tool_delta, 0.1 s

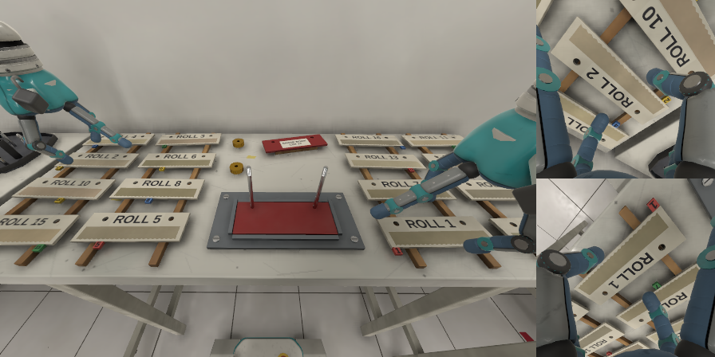R 226 185 130, 0 100 0, -2 0 100, 57, tips 0 -36 123, 94 0 110, 0 35 123, -94 0 110. L -356 188 290, 0 100 0, 0 0 -100, 56, tips 0 35 123, 90 0 114, 0 -35 123, -90 0 114. Base. Head 0 43. Camera 233, 0 68 73, 100 0 0

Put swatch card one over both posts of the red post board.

R498501504500500500501t500500500i502500498m500500500r498500498 L500500500500500500501t500500500i504500496m500499501r496500496 B500500500 E500500
